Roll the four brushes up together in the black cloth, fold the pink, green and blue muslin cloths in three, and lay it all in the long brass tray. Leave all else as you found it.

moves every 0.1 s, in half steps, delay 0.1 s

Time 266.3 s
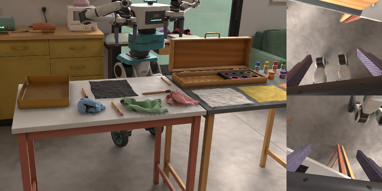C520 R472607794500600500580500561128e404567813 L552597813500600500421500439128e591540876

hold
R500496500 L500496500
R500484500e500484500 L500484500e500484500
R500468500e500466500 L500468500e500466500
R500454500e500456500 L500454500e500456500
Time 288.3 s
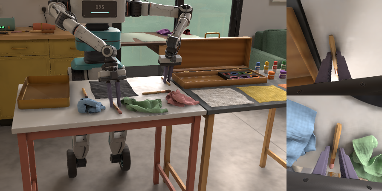C520 R469649623514593465593500537022e400555681 L538649729493596525404500473014e565551775

hold
R502500499500500500496
hold
R500500500500500500496
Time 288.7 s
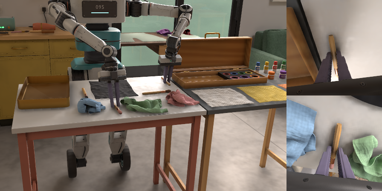C520 R469648623514593465593500537018e400556681 L538649729493596525404500473014e565551775

hold
R500500500500500500496
hold
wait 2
R500484500 L499480498
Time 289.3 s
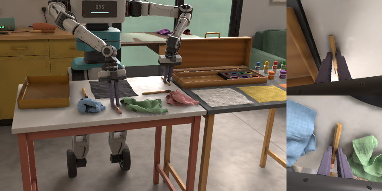C520 R469648623514593465593500537014e400555681 L538649729493596525404500473014e565551775

R501466502 L498456494
R497460505 L494450491
R498464507 L491458488500502500500
R495470505 L487468481500514500500
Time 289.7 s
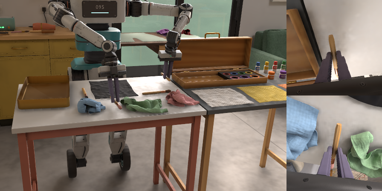C520 R469641624514593465593500537014e398550679 L537640727493597525404500474014e565549777

R494476508 L481476476500526500500
R490482515 L475480467500532500500
R483484523500502500500 L469482461500534500500
R472488534500504500500e469462494 L466484457500532500500e485486436
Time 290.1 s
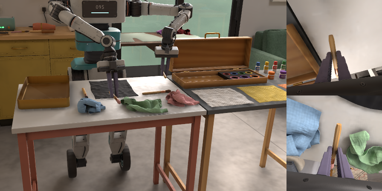C520 R467636627514593465593500537014e393544678 L531635720499597526400500496014e563547767

R462488545 L465486455500532500500
R454488554502502501500 L470490458500532500500
R449490559502504501500 L473496462500532500500
R448492561 L480500464500534500500
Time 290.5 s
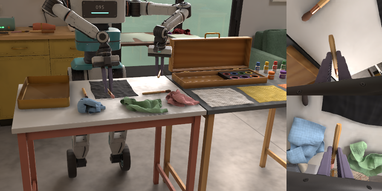C520 R457634639513593464594500534014e384535677 L524633711506597526402500521014e559545754

R450494561 L484502469500534500500
R453496556501502502500 L486502471498532501500
R458498551501504502500 L487504468498532501500
R465502547e478480504 L487506468500532500500
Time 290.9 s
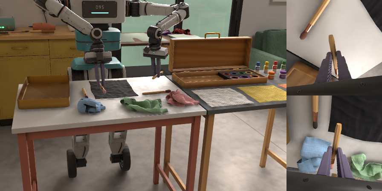C520 R447632651512592464595500532014e375530677 L521633704512597523411500545014e555546747

R468504542502502499500 L488506470500532500500
R470506541 L490506470500532500500e482498472
R470506541 L490508470500532500500e480496470
R470510541 L490510472498532501500
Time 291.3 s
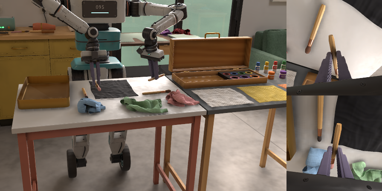C520 R439634662512593464595500532014e371527677 L518635696518596519427500568014e551546740

R471512541501502502500e481520497 L491510475498534501500
R473512538e474530495 L492510477500534500500
R474514536 L494512477500532500500
R479516530 L494512479500532500500
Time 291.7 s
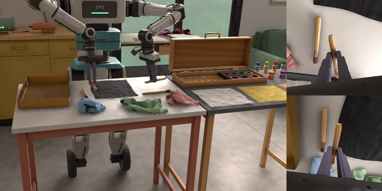C520 R434636669512593464595500531014e366531677 L517637692521597515443500582014e548547736

R482516525500502500500 L495512483500532500500
R487516520 L496512485500532500500
R491518515 L496514486498530501500
R494520510 L497520490500518500500
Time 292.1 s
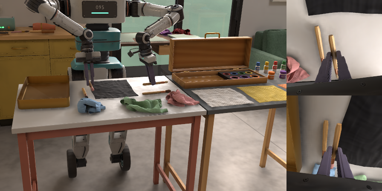C520 R431641674511593464595500530014e366534676 L516641688524597508467500594014e546548735

R496524507 L500526492500506500500
R499528504 L500530492e491508490
R499530504e499534496 L500532494
R499524502e493540498 L499526496
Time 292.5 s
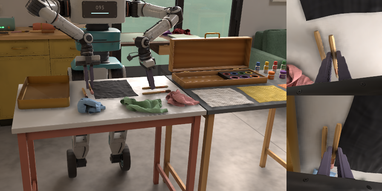C520 R430646675511593464595500530014e366540675 L516647687525597509468500595014e544550732

R498518501e489532499 L499520498
L499510498
R500502500
hold
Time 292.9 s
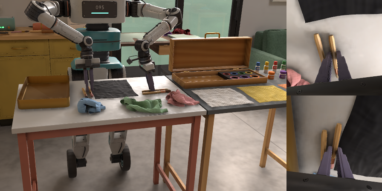C520 R430648675511593464595500530014e365544675 L516649686524597508468500595014e544552732

hold
hold
hold
L499498502
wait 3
R500500500500500500510 L500500500500500500510
R500500500500500500507 L500500500500500500507
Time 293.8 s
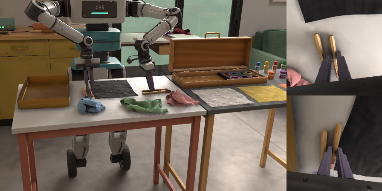C520 R430648675511593464595500530014e365544675 L515649687524597508468500595014e544552732

hold
hold
hold
hold
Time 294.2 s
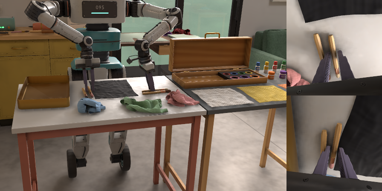C520 R430648675511593464595500530021e365544675 L515649687524597508468500595021e544552732

hold
hold
R500498500502500501500 L500496500501500502500
R500492500507500502500 L500490500499500504500
R500484500511502503500 L500484500496500507500
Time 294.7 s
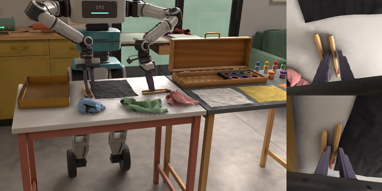C520 R430648675511593466595500530021e365543675 L515648687524597508468500595021e545551733

R500478500514502505500 L500478500496500509500
R500478500514500505500 L500476500498500509500
R500482500514500505500 L500480500498500509500
R499488498516500504512 L501486498496500509514
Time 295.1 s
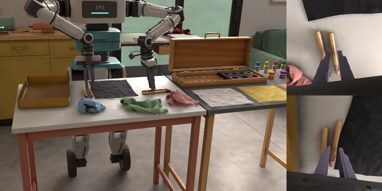C520 R430644675507597475596500529021e363538676 L515644687517598506468500595021e548549737

R497494495518500504500 L505494497495500512500
R493498487518500506525 L511498493495500514527
R489500482518500506500 L513498488497500513500
R489500482518500506514 L513498488497500513540
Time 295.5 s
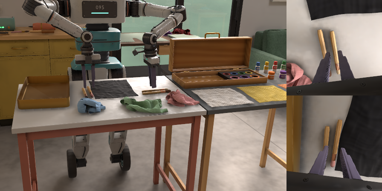C520 R429642673504599488596500529046e361538676 L517642685508600503468500595021e552549742

R492500484518500506500 L512500491495500514540
R495504489514500505500 L511504493496500509540
R499510496507498502500 L506510498
R499518498 L502518501
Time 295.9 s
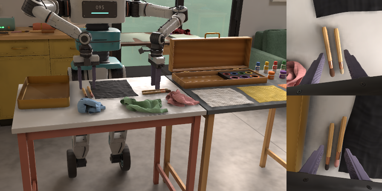C520 R427643670500600500596500529058e361540676 L519643683500600501468500595062e554551745

R499524498e514508498 L502526501
R501526498 L502526499
R501520498 L500522500498500501500
R500512500 L500512500
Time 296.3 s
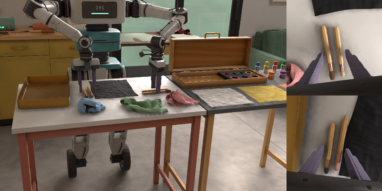C520 R428648670500600500595500530058e363542676 L520648683500600500468500595062e554553745

L501506502
R500502500
L500500500
hold
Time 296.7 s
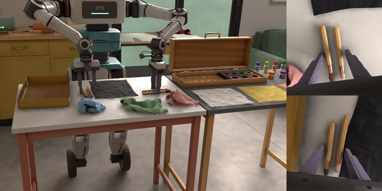C520 R427649670500600500595500530058e363542676 L520649684500600500468500595062e554554745

R500498500500500500496 L500498500500500500496
hold
hold
hold
